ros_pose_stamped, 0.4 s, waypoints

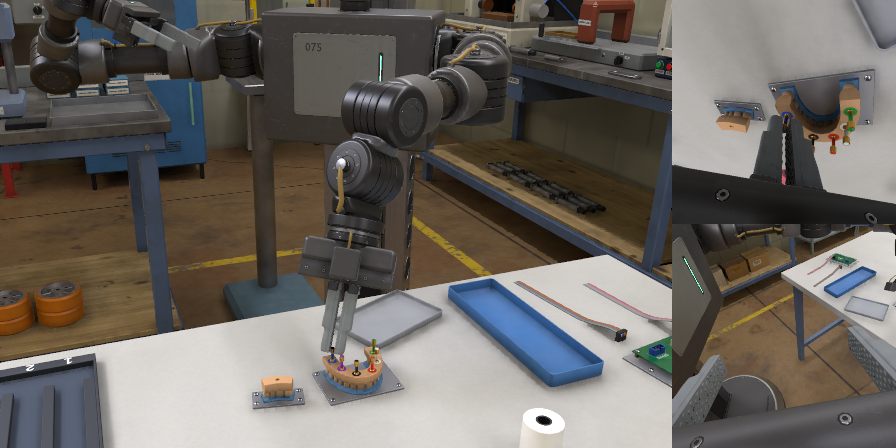R 378 -226 340, -8 90 -42, 99 13 10, 110. L 794 178 50, 46 -5 -88, -11 99 -11, 5. Camera 1464 377 480, -89 -26 -37, -28 96 0
right_pose: {position: {x: 0.3785, y: -0.2260, z: 0.3398}, orientation: {x: -0.534, y: -0.652, z: -0.387, w: 0.375}}
right_gripper: {position: 0.1100}
left_pose: {position: {x: 0.7938, y: 0.1775, z: 0.0501}, orientation: {x: -0.065, y: 0.969, z: -0.043, w: 0.236}}
left_gripper: {position: 0.0052}

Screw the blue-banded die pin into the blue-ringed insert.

right_pose: {position: {x: 0.3784, y: -0.2264, z: 0.3396}, orientation: {x: -0.534, y: -0.652, z: -0.387, w: 0.376}}
left_pose: {position: {x: 0.7939, y: 0.1772, z: 0.0499}, orientation: {x: 0.388, y: 0.889, z: 0.073, w: 0.231}}
left_gripper: {position: 0.0058}
